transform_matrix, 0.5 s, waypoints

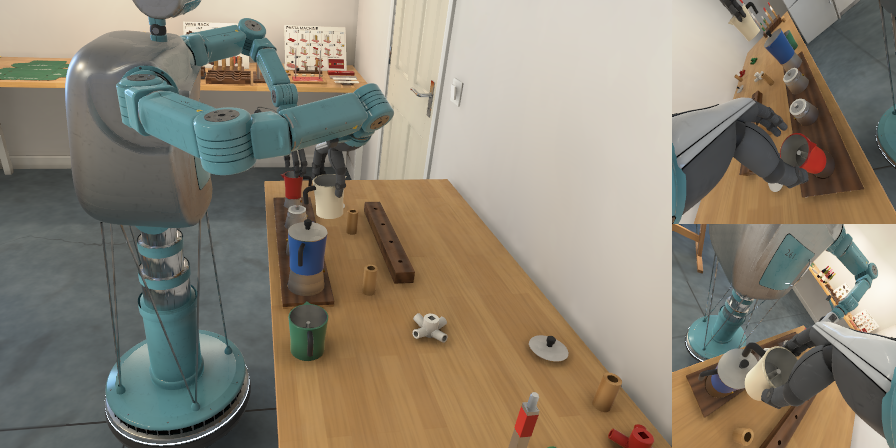R 433 -306 1082, 0 0 -100, -43 90 0, 64, tips 15 10 124, 21 92 127, 4 85 125. L 386 131 941, 0 0 -100, -32 95 0, 68, tips 15 -5 124, 21 -89 125, 4 -88 125. Base. Camera 281 -1303 1532, 15 87 -48, 99 -14 5
right matrix: -0.905 -0.426 0.002 0.433 -0.426 0.905 -0.001 -0.306 -0.001 -0.002 -1.000 1.082; gripper: 0.064; thumb: 0.015 0.010 0.124; index: 0.021 0.092 0.127; middle: 0.004 0.085 0.125
left matrix: -0.947 -0.323 0.005 0.386 -0.323 0.947 0.000 0.131 -0.005 -0.002 -1.000 0.941; gripper: 0.068; thumb: 0.015 -0.005 0.124; index: 0.021 -0.089 0.125; middle: 0.004 -0.088 0.125
base: 0.000 0.000 0.000

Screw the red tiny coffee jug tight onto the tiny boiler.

right matrix: -0.905 -0.426 0.002 0.433 -0.426 0.905 -0.001 -0.306 -0.001 -0.002 -1.000 1.083; gripper: 0.049; thumb: 0.014 0.018 0.125; index: 0.021 0.093 0.127; middle: 0.004 0.077 0.124
left matrix: -0.947 -0.321 0.006 0.388 -0.321 0.947 0.001 0.131 -0.006 -0.001 -1.000 0.912; gripper: 0.054; thumb: 0.015 -0.013 0.124; index: 0.021 -0.081 0.125; middle: 0.004 -0.080 0.125
